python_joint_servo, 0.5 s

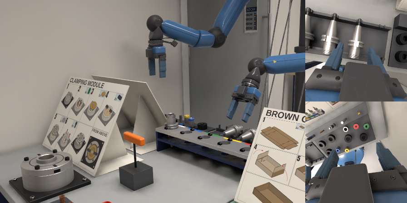R joints 3 28 83 0 -111 -3, 591 -246 240, 0 0 -100, 0 -100 0, 94. L joints -32 -14 101 -28 -63 54, 426 110 88, 56 14 -82, 24 -97 0, 59. Torso joints 784. Base. Camera 1239 1097 427, -41 -89 -21, -90 43 -5
right.servo_j([0.059, 0.484, 1.450, 0.000, -1.935, -0.059])
right.gripper.move(0.094)
left.servo_j([-0.553, -0.251, 1.756, -0.485, -1.096, 0.936])
left.gripper.move(0.059)
torso.move(0.784)
base.move(0.000, 0.000, 0.000)

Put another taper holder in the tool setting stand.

right.servo_j([0.059, 0.485, 1.449, 0.000, -1.934, -0.059])
left.servo_j([-0.531, -0.220, 1.647, -0.486, -1.023, 0.950])
